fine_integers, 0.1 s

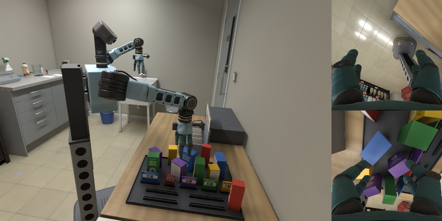R 322 -494 991, 0 0 -100, -31 -95 0, 75, tips 19 -46 131, 19 45 131, -19 45 131, -19 -45 131. L 381 359 1221, 0 0 -100, 0 -100 0, 112, tips 19 66 131, 19 -66 131, -19 -66 131, -19 66 131. Base. Camera -73 -1109 1431, 41 85 -34, 90 -42 4
32243,-49410,99147,31005,-4903,7,7481,1859,-4576,13090,1857,4526,13135,-1857,4520,13118,-1857,-4545,13100,38075,35914,122065,-31410,-6,36,11170,1856,6610,13104,1857,-6606,13105,-1857,-6607,13105,-1857,6611,13103,0,0,0

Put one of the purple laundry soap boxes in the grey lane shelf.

29509,-51909,98452,31214,3367,6,7516,1859,-4550,13154,1857,4560,13133,-1857,4555,13116,-1857,-4600,13084,38080,35939,122058,-31414,-8,20,11170,1856,6611,13104,1857,-6606,13105,-1857,-6607,13105,-1857,6614,13101,9,6,2
